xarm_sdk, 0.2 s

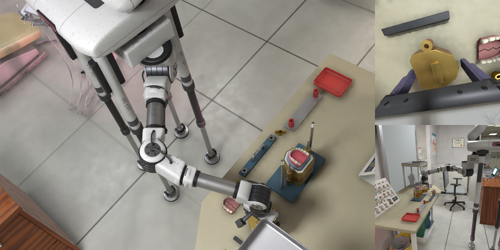R 824 -97 836, 0 -1 -100, -99 -13 0, 110. Base. Camera 1197 -423 2298, -50 23 -84, 65 74 -18
arm.set_servo_cartesian([824.1, -97.2, 835.7, 179.9, -0.4, -82.6])
arm.set_gripper_position(850)
base.move(0.0, 0.0, 0.0)

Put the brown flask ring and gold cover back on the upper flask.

arm.set_gripper_position(649)
base.move(0.0, -0.1, 0.0)
